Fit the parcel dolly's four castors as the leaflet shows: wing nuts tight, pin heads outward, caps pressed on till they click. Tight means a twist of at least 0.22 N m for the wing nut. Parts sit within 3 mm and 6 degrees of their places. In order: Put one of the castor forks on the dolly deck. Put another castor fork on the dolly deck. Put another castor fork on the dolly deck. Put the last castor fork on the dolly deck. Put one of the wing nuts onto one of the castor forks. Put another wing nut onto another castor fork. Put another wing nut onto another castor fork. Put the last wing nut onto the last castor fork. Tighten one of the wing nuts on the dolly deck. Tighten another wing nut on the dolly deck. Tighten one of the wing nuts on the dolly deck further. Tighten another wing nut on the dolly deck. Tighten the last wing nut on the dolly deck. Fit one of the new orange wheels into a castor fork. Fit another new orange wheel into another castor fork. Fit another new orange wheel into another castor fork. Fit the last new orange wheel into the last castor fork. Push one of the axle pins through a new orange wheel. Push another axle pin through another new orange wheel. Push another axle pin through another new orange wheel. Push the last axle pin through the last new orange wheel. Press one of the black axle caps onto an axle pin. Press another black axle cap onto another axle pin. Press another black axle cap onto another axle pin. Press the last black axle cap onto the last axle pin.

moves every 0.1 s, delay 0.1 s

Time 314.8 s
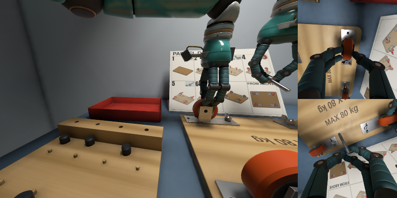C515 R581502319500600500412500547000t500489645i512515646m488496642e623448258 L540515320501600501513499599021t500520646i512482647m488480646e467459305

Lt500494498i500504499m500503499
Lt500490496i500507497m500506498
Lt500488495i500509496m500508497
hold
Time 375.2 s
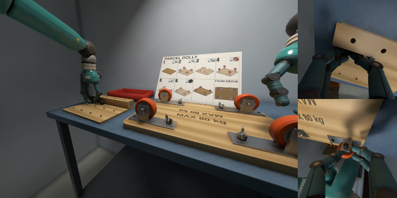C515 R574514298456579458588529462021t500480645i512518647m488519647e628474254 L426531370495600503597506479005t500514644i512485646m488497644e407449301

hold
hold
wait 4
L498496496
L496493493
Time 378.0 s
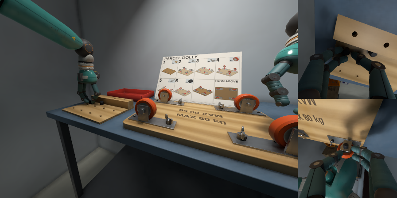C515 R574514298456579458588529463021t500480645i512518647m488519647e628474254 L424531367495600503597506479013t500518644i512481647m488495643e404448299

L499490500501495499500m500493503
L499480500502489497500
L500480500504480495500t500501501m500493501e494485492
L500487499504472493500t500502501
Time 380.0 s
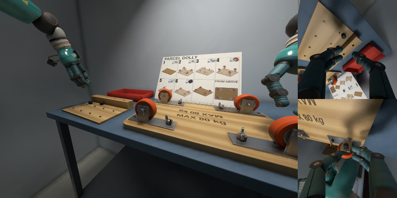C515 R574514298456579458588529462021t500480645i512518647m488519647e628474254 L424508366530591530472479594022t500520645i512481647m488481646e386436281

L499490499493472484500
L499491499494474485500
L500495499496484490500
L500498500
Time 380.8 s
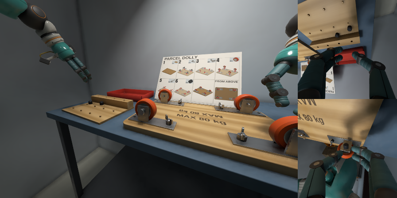C515 R574514298456579458588529462021t500480645i512518647m488519647e628474254 L424503366538585536430502571022t500520645i512481647m488481646e382436276

L499498499491473482500e490508491
L499505499490474481500
L499510498489475481500
L499510499489475481500
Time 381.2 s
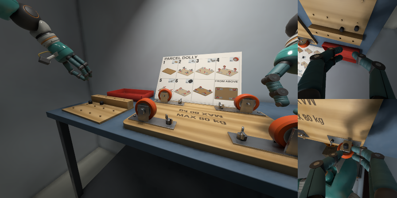C515 R574514298456579458588529462021t500480645i512518647m488519647e628474254 L424502366545580541413529539022t500520645i512481647m488481646e378439273

L500511499489475480500
L500511499488476480500
L499511499487477479500
L500511499487478479500
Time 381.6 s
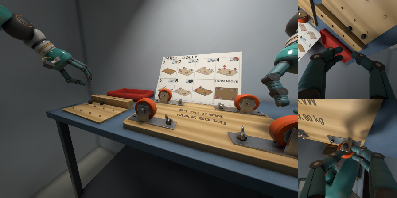C515 R574514298456579458588529463021t500480645i512518647m488519647e628474254 L423506366552572546419559499022t500520645i512481647m488481646e376441271

L500511499486479479500
L500511499486479479500
L500511500485480479500
L500511499485481478500
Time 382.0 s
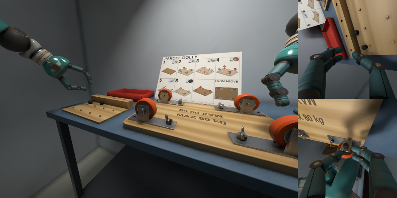C515 R574514298456579458588529462021t500480645i512518647m488519647e628474254 L423511366558564550448576462022t500520645i512481647m488481646e374444271

L500511499484481477500
L500511499484481477500
L500511500483482477500e500507503
L501510500483484478500
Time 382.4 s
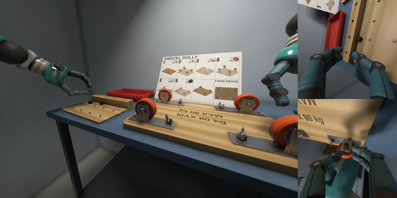C515 R574514298456579458588529462021t500480645i512518647m488519647e628474254 L423516366564555554491574434022t500520645i512481647m488481646e373449271

L500509500485486480500
L500509499487488482500
L500507499489491485500
L501505500491493488500
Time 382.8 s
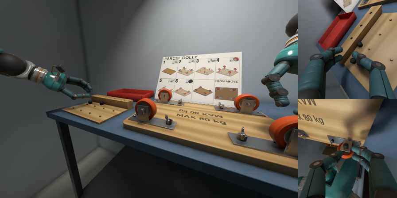C515 R574514298456579458588529462021t500480645i512518647m488519647e628474254 L423520366568547556527555421022t500520645i512481647m488481646e373452272

L501504500492494490500
L500504500493494491500
L499503500496496494500
hold
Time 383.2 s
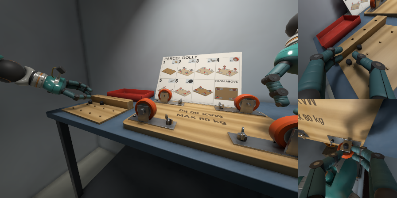C515 R574514298456579458588529462021t500480645i512518647m488519647e628474254 L423522366570543558543539419022t500520645i512481647m488481646e373454273

hold
hold
hold
L501508504500492500500
L501516507500484500500
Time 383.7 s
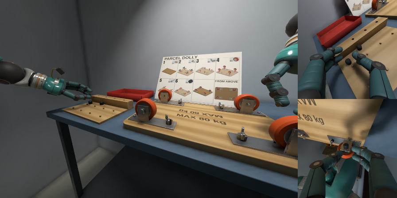C515 R574514298456579458588529462021t500480645i512518647m488519647e628474254 L423522366569542559546537420022t500520645i512481647m488481646e373455273

L500520504499487500500
L499517501500494500500
L500509500
hold
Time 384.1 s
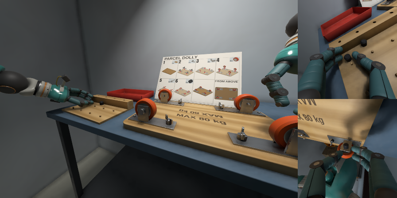C515 R574514298456579458588529462021t500480645i512518647m488519647e628474254 L423530368559542569558537427022t500520645i512481647m488481646e372459272

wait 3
L500501501t500495500i500505500m500504500
hold
Li500505500m500504500
Lt500495500i500505500m500504500
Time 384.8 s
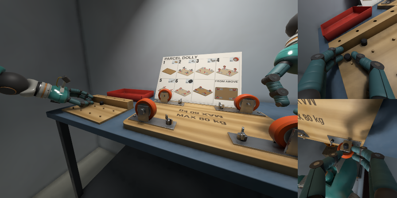C515 R574514298456579458588529462021t500480645i512518647m488519647e628474254 L423530368559542569558537427016t500517645i512484647m488483646e372460272

Lt500495500i500505500m500504500
Lt500501500i500505500m500499500
Li500505500
Li500505500
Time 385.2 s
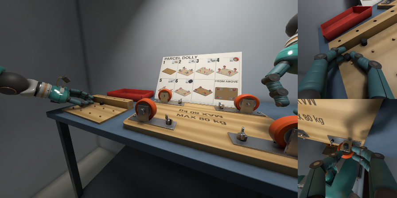C515 R574514298456579458588529462021t500480645i512518647m488519647e628474254 L423530368559542569558537427011t500514646i512489647m488484647e372460272

Li500505500
Lt500495499i500503499m500504499
Lt500490497i500505497m500508498
Lt500495500i500502500m500505500
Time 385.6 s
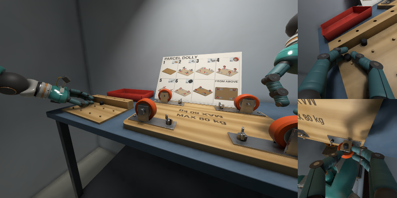C515 R574514298456579458588529462021t500480645i512518647m488519647e628474254 L423530368559542569558537427009t500516645i512494647m488484647e372460272

Lt500498499i500502500m500503499
Lt500494497i500505498m500508496
Lt500489495i500508496m500511495
Lt500490495
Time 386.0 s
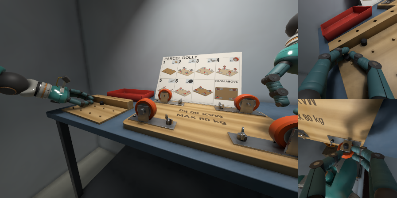C515 R574514298456579458588529462021t500480645i512518647m488519647e628474254 L423530368559542569558537427005t500513645i512498646m488484647e372460272

R499499502502498501500 L500497500500500501500t500490496i500505498m500512496
R492497512508491506500 L501484500502503505500
R485494523515483512500 L504470499505507509500
R481493528520479514500 L514466498509513515500
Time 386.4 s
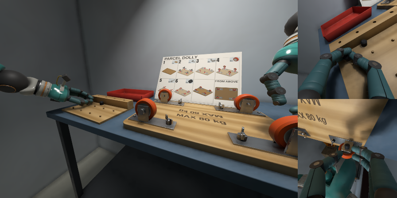C515 R573513301455580460589535469021t500480645i512518647m488519647e627475256 L423527368559543568555540427001t500511644i512502643m488484646e372458272

R480493530521478514500 L526470496512518521500
R480494529521478513500 L535477494514521523500
R481494529522478513500 L539485493515521523500
R481494529522478512500 L540490493515522522500
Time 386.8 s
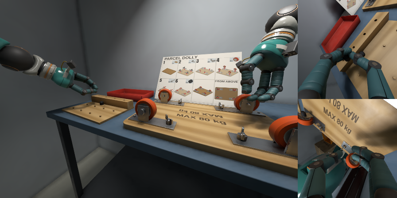C515 R564510313450580468582556512021t500480645i512518647m488519647e620479265 L434515366562550561523563426001t500511644i512503643m488484647e374448272

R480494529523478511500 L542493493515523521500
R480494529523478510500 L543497492515523520500
R480495529524478509500 L543499492515524519500
R480495529524478509500 L542500492515524518500
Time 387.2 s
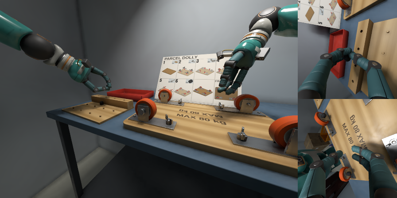C515 R555508327445580477560557556021t500480645i512518647m488519647e612482273 L452512363564557552476578442001t500511644i512503643m488484647e382440279

R480496530524478508500 L542502492515525517500
R481496529524479507500 L542504492515525516500
R480496529525479506500 L543505493515526515500
R480497529526479505500 L542505493515526514500
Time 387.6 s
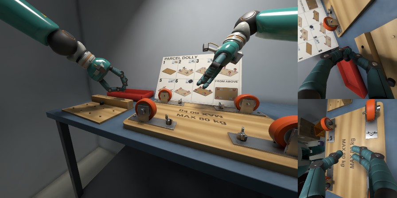C515 R546506340440579487529536589021t500480645i512518647m488519647e603482280 L471513359565564541439576477001t500511644i512503643m488484647e393435288

R480498530526478505500 L542506492515527514500
R481499530526478504500 L543507492516527513500m500513495
R481499529526479503500 L542509492515527512500
R480501529526479502500 L541512492515528511500
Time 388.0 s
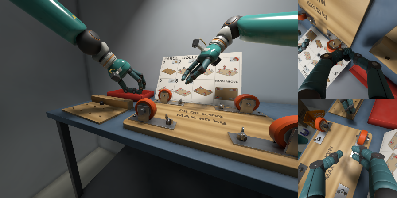C515 R537505353437577497496500600021t500480645i512518647m488519647e593481286 L490516356565570530424561522001t500511644i512503643m488484647e407434296

R480502530527479501500 L539513493514527509500
R480503530527480500500 L529513495511522507500
R480505529527481500500 L519512496508516505500
R481509528527480499500 L510508498505509502500
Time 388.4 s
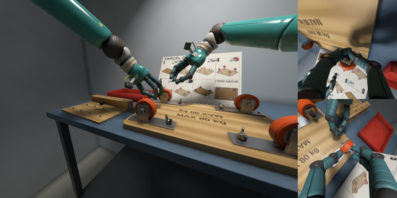C515 R528506366434575507466462586021t500480645i512518647m488519647e582479291 L506521353564574520433541561001t500511644i512503643m488484646e420439303

R482512527527480498500
R485517523526482497500
R489520517524484497500
R494518510518488498500
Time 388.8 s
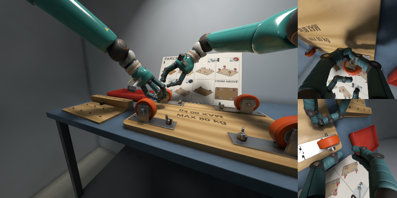C515 R521511378432571516444435552021t500480645i512518647m488519647e569477295 L508523353564575518437537569001t500511644i512503643m488484646e422441304

R498513504511493499500
R499506501505497499500
R500501500
hold
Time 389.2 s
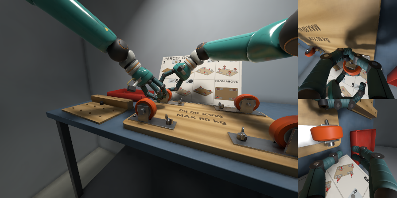C515 R519517380431569521438429532021t500480645i512518647m488519647e568480294 L508523353564575518437537568001t500511644i512503643m488484646e421441304

hold
hold
R503506495 L502501507501503500500
R504511490e521516493 L503501513501505499500
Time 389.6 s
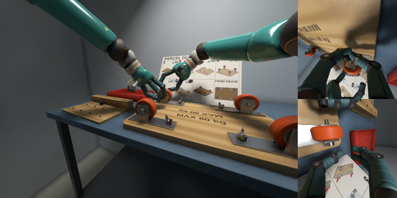C515 R519517380431569521438429532021t500480645i512518647m488519647e568480294 L508523353564575518438537569001t500511644i512503643m488484646e421441304

R504510490 L503501510
R501505492 L501500504501501500500
R500502494
Lt500492497m500514495
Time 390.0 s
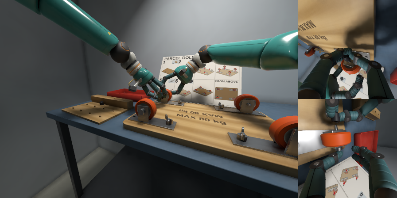C515 R520521376431570521438429532021t500480645i512518647m488519647e576486292 L509523357565574516441536572001t500511644i512503643m488484646e421445305

R500500500
hold
hold
hold
L502500502
